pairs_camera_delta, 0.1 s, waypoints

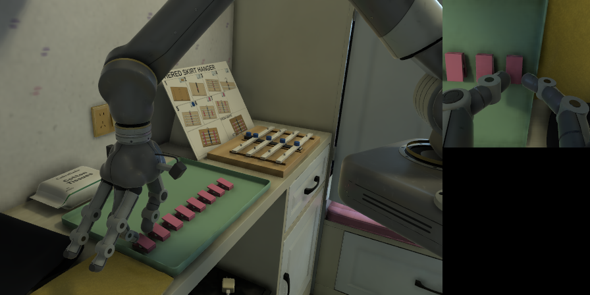R -154 150 650, -2 94 34, -51 28 -81, 14, tips 0 -20 176, 30 124 157, 0 17 179, -30 125 157. Base. Camera 418, 2 -94 -34

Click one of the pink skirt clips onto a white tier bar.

position x=+0 y=+6 z=+3 rotation rx=+0.7 ry=-0.1 rz=-0.3 grip=-10 thumb thumb_x=+0 thumb_y=+6 thumb_z=+0 index index_x=+0 index_y=+0 index_z=+0 middle middle_x=+0 middle_y=-6 middle_z=+0 ring ring_x=+0 ring_y=+0 ring_z=+0 | base forward=+0 left=+0 turn_left=+0.0
